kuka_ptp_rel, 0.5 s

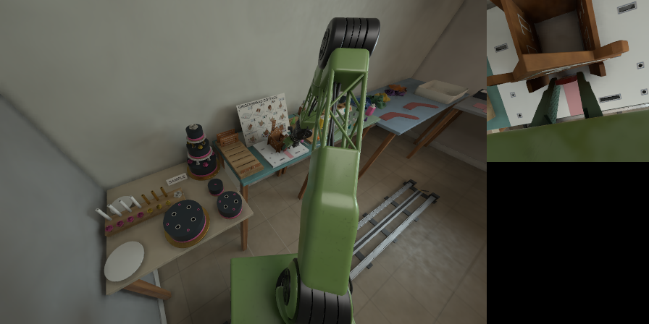R joints 16 46 114 85 16 -124, 855 -157 896, 37 17 -91, 44 -90 1, 31. Torso joints 710. Base. Camera 21 189 1633, 70 -5 -71, -7 -100 0

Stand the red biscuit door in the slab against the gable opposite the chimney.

PTP_REL {A1 0.08, A2 0.73, A3 -0.07, A4 1.80, A5 0.24, A6 -1.97}
GRIP(0.4)
